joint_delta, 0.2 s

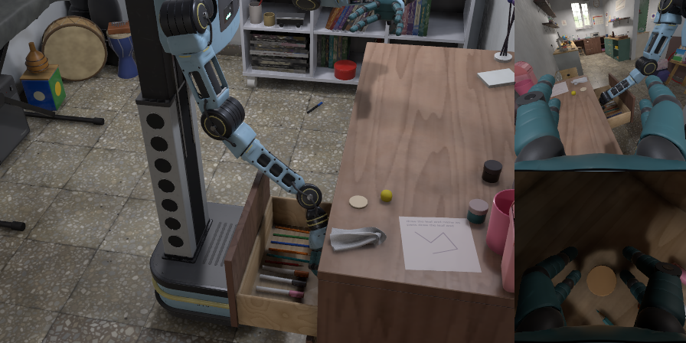R joints 12 3 12 46 -43 -31 158, 485 -407 27, 43 -46 -78, -73 -68 0, 56, tips 19 -36 131, 19 36 131, -19 36 131, -19 -36 131. L joints 48 23 -29 67 124 -93 6, 509 59 524, -29 -95 -7, -95 30 -13, 112, tips 19 66 131, 19 -66 131, -19 -66 131, -19 66 131. Torso joints 750. Camera 595 -1553 1279, -21 76 -62, 97 23 -4

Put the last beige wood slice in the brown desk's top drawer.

R436479512643551429440501t500500500i500500500m500500500 L499501500502500500500500
